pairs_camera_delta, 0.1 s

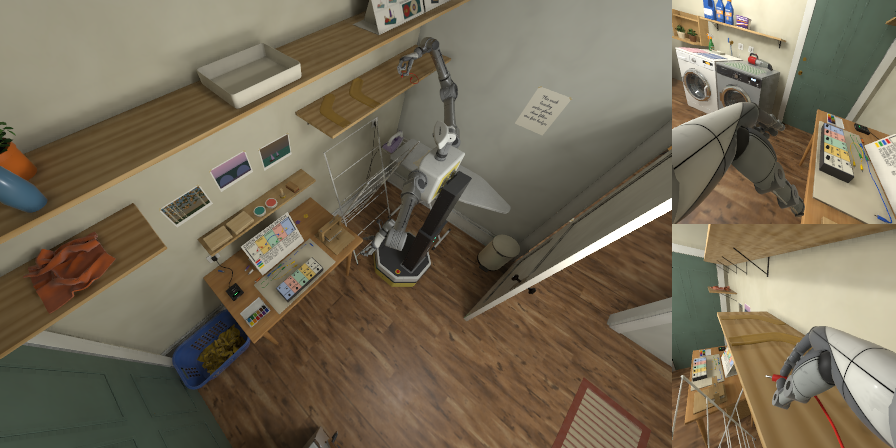R 443 -997 1729, -23 87 44, -97 -16 -18, 0, tips 18 41 122, 19 61 123, 7 48 68, -11 46 60. L 187 147 1767, -75 29 60, 15 -80 58, 104, tips 9 10 133, 25 -112 135, 6 -113 135, -11 -113 131. Base. Camera 2603, 0 -55 -84

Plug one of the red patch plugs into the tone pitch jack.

R: position x=-1 y=+11 z=-16 rotation rx=+5.8 ry=-6.7 rz=-1.7 thumb thumb_x=+0 thumb_y=+5 thumb_z=-2 index index_x=+1 index_y=-5 index_z=-2 middle middle_x=+0 middle_y=+0 middle_z=+0 ring ring_x=+0 ring_y=-1 ring_z=+0 | L: position x=+0 y=+0 z=+0 rotation rx=+0.0 ry=+0.0 rz=+0.0 | base forward=+0 left=+0 turn_left=+0.0
